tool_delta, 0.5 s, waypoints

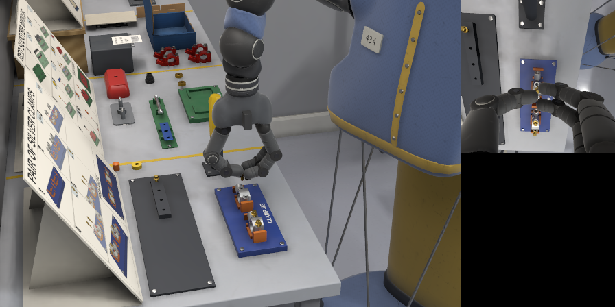R 11 740 1234, 0 100 0, 98 0 20, 0, tips 0 -11 158, 15 9 160, -15 8 159. Base. Camera 813, -1 49 87, 100 2 0

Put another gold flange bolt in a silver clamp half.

R500498513t500502499i500497499m500500500 B500500500
